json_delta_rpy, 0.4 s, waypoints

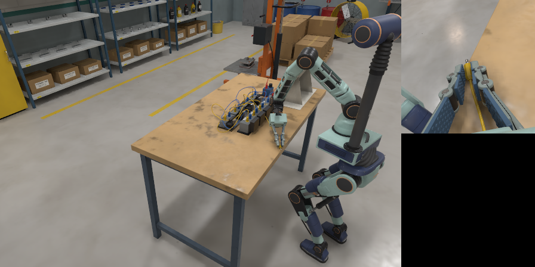R 240 299 22, -64 58 -50, 67 75 0, 13. Base. Camera -559 1472 944, 67 -51 -53, -62 -79 -2

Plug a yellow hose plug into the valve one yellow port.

{"arm": {"position": {"x": 35.4, "y": -46.9, "z": 57.4}, "rotation": {"roll": -15.6, "pitch": -15.9, "yaw": 9.3}, "grip": 0.00}, "base": {"forward": -0.1, "left": 0.1, "turn_left": 0.0}}
